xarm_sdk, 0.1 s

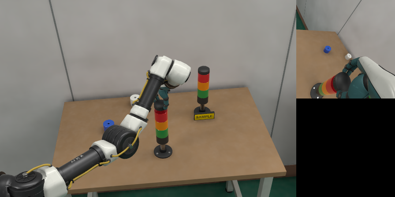R 525 -571 1106, 0 0 -100, 84 54 0, 48, tips 15 15 124, 24 77 125, 6 77 125, -10 43 57, -22 41 52. Base. Camera -618 -554 2021, 79 2 -61, -2 -100 -6
arm.set_servo_cartesian([524.7, -571.5, 1106.2, 179.9, 0.3, 122.8])
arm.set_gripper_position(421)
arm.move_thumb(15.1, 14.5, 124.3)
arm.move_index(23.7, 77.1, 125.2)
arm.move_middle(6.1, 77.0, 125.3)
arm.move_ring(-9.9, 42.6, 57.4)
arm.move_little(-21.6, 40.9, 52.4)
base.move(0.0, 0.0, 0.0)

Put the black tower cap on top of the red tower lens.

arm.set_servo_cartesian([525.2, -571.2, 1106.2, 180.0, 0.3, 123.0])
arm.set_gripper_position(290)
arm.move_thumb(15.4, 22.7, 123.4)
arm.move_index(23.2, 74.1, 124.8)
arm.move_middle(6.2, 73.4, 124.8)
arm.move_ring(-10.0, 42.7, 57.2)
arm.move_little(-21.1, 40.9, 52.6)
